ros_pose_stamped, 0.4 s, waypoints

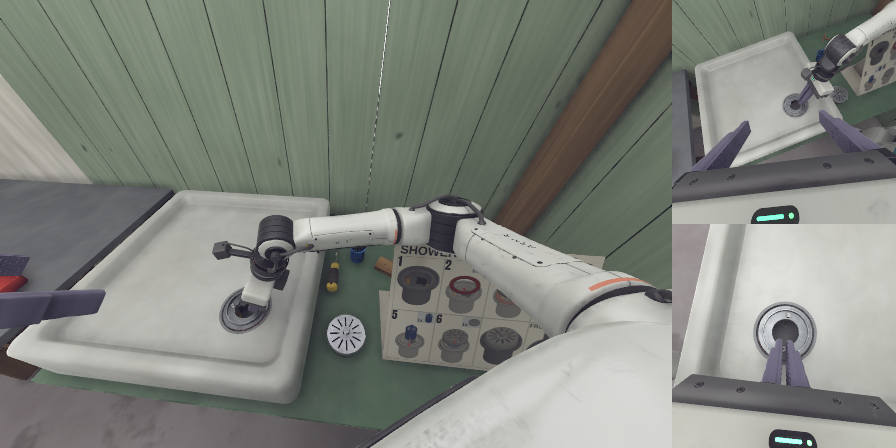R 477 29 110, 19 32 -93, 86 -50 0, 7. L 410 202 405, 42 -41 -81, -70 -71 -1, 128. Base. Head -25 42. Camera 146 -35 620, 68 -31 -67, -42 -91 0
right_pose: {position: {x: 0.4770, y: 0.0293, z: 0.1102}, orientation: {x: -0.851, y: -0.489, z: -0.165, w: 0.095}}
right_gripper: {position: 0.0073}
left_pose: {position: {x: 0.4099, y: 0.2020, z: 0.4048}, orientation: {x: 0.880, y: -0.361, z: 0.286, w: 0.114}}
left_gripper: {position: 0.1280}
base: {forward: 0.0000, left: 0.0000, turn_left: 0.000}
head: {pan: -0.429, tilt: 0.734}

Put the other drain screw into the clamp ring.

right_pose: {position: {x: 0.4775, y: 0.0290, z: 0.1101}, orientation: {x: -0.851, y: -0.489, z: -0.165, w: 0.095}}
right_gripper: {position: 0.0223}
left_pose: {position: {x: 0.4097, y: 0.2017, z: 0.4048}, orientation: {x: 0.880, y: -0.361, z: 0.286, w: 0.114}}
base: {forward: -0.0001, left: 0.0000, turn_left: 0.000}
head: {pan: -0.426, tilt: 0.733}
